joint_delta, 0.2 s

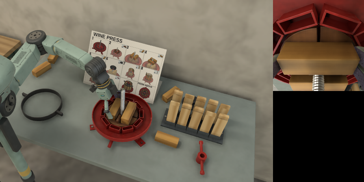R joints -11 95 80 121 88 75 158, 485 -404 108, -1 -38 -93, 100 0 0, 109. Torso joints 619. Base. Camera -263 -708 1068, 67 19 -72, 32 -94 6

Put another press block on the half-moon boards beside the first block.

R504503501498500502499511 B500500500
